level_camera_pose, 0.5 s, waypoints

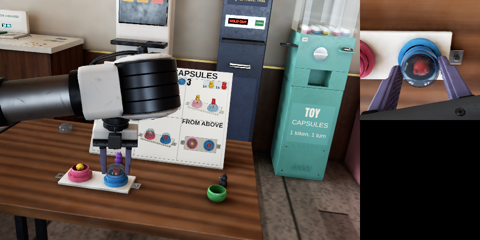R -140 451 822, 0 100 -1, 100 0 10, 50. Base. Camera 497, 2 35 94, 100 -6 0
R465613455500600499600500510050 B500500500

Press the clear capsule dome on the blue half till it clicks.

R465612456500600499600500497039
